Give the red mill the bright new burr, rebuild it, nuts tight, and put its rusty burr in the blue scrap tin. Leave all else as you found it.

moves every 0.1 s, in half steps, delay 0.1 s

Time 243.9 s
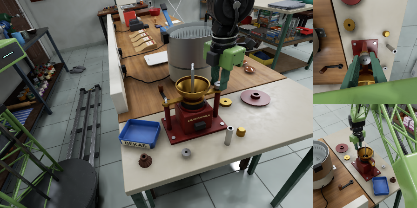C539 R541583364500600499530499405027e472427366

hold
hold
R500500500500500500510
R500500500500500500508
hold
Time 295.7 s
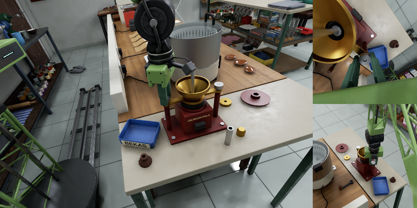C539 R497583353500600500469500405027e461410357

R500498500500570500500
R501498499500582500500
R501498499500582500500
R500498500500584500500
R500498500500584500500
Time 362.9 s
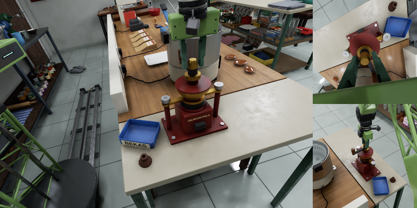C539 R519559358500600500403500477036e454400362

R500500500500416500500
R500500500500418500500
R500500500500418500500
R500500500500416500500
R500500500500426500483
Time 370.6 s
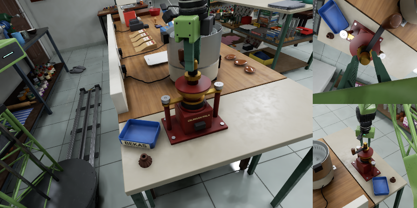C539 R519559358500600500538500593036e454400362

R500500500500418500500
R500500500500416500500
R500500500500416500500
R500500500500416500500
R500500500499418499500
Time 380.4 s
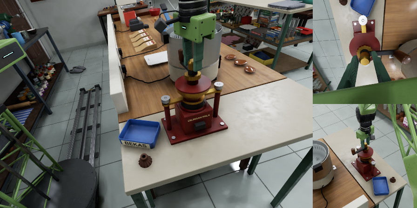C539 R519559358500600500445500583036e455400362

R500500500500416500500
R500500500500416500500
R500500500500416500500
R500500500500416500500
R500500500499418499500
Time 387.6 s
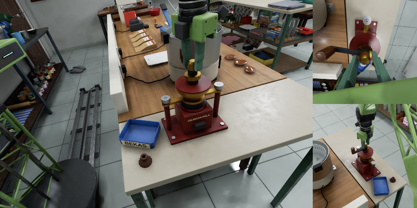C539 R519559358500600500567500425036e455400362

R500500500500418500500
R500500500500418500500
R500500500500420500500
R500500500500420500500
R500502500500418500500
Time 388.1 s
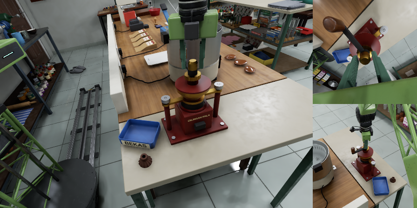C539 R519559358500600500600500491036e455400362

R500502500500418500500
R500500500500418500500
R500498500500420500500
R500500500500420500500
R500502500500418500500
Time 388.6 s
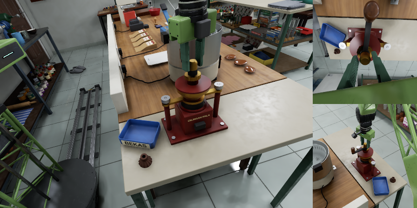C539 R519559358500600500579500562036e455400362

R500500500500436500478
R500498500500468500500
R500500500
hold
hold
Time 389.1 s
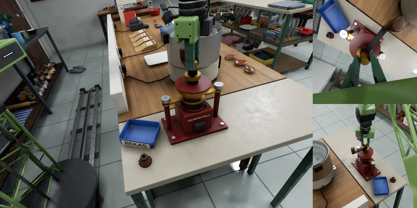C539 R519559358500600500550500586026e455400362

hold
hold
hold
R500500500500534500500
R500500500500568500500
R500500500500582500500
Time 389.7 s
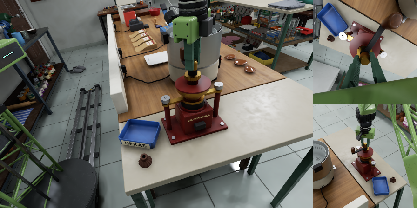C539 R519560358500600500570500572026e455400362

R499500499500584500500
R499500499500582500500
R499500499500582500500
R499500499500582500500
R499500499500584500500
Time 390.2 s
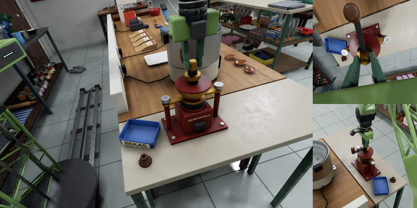C539 R519560358500600500600500503026e455400362

R499500499500584500500
R499500499500582500500
R499500499500578500500
R499500499500568500500
R499500499500560500500
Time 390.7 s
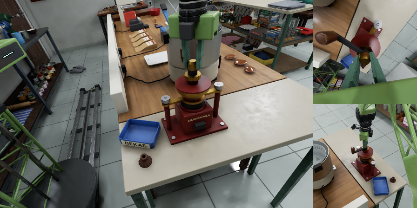C539 R519560358500600500578500437026e455400362

R499500501500556500500
R500500500500556500500
R500500500500556500500
R500500500500556500500
R500500500500556500500
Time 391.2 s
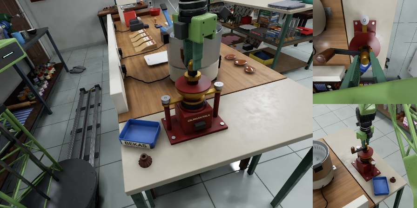C539 R519560358500600500538500407027e455400362

R500500500500550500500
R500500500500530500500
hold
hold
R500500500500500500510
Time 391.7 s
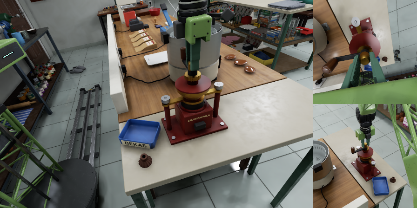C539 R519560358500600500516500401026e455400362

hold
hold
hold
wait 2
R500474500
R499452499
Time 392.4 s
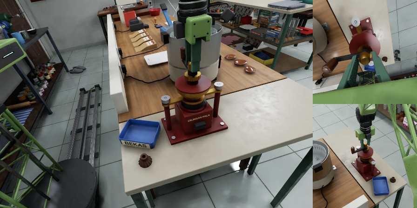C539 R519559358500600500516500401036e454399362

R491446495500498500500
R484464488500494500500
R470490474500486500500
R452514460500476500500
R440538449500462500500
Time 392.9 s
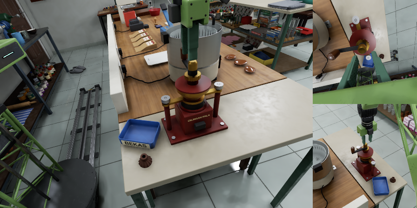C539 R514551354500600500523500403036e448392359

R436556445500452500500
R436566448500446500500
R438568450500446500500
R441572452499446501500
R442574451499446501500
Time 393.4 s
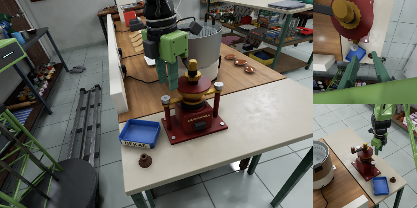C539 R497566341501600500563500423036e452398347

R445576454500446500500
R446578455500446500500
R449582458500446500500
R452584460500446500500
R458586463499450501500
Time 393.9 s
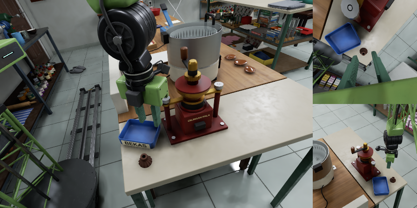C539 R483588329500600500593500463036e459413334

R462586470499458501500
R477574481500474500500
R488556489500488500500
R497530497
hold
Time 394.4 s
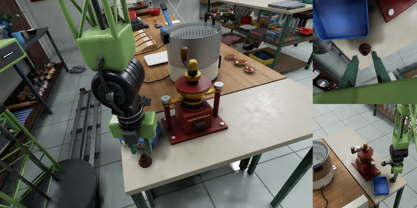C539 R476607323500600500599500489036e466429326

hold
hold
R501516501
R500530500
R500536500
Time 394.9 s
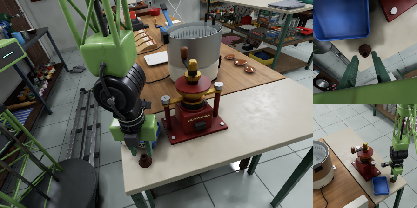C539 R476609323500600500599500489036e468431326

R500530500
R500518500
R500506500
hold
R500500500500500500477
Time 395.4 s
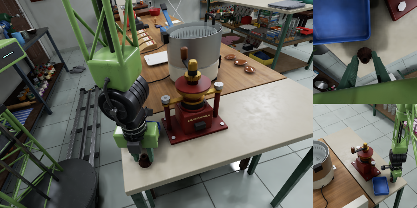C539 R476614323500600500599500489036e470435325

R500500500
hold
hold
hold
hold
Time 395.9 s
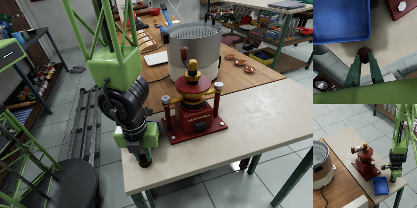C539 R476614323500600500599500489021e470436325

hold
hold
R499478501
R499456504
R498438511
R496432521
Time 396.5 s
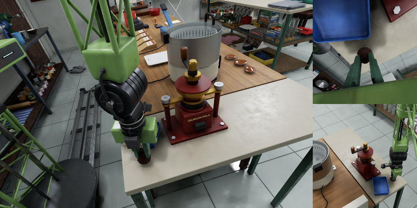C539 R476607324500600500599500489021e466428327

R494438536
R490450551
R488470568
R484488581
R484506581
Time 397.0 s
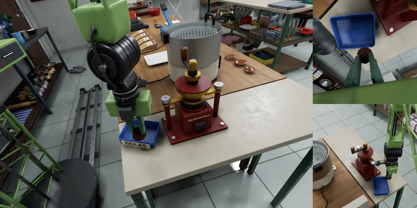C539 R473596339500600500599500489021e464417342

R487518570
R491524544
R496522521
R500514506
hold
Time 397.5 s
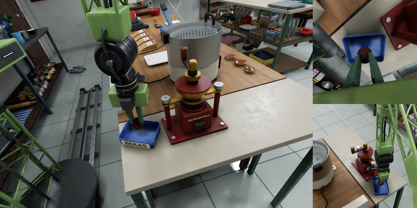C539 R471601350500600500599500489021e468422350

hold
hold
R500518500
R497538500
R499550499
R500548500
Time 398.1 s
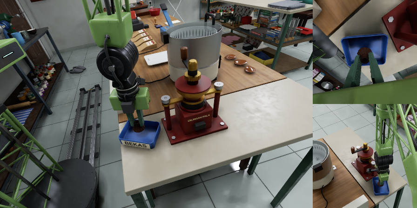C539 R471606350500600500599500489021e472429350

R500536500
R500524500
R499510499
hold
R500500500
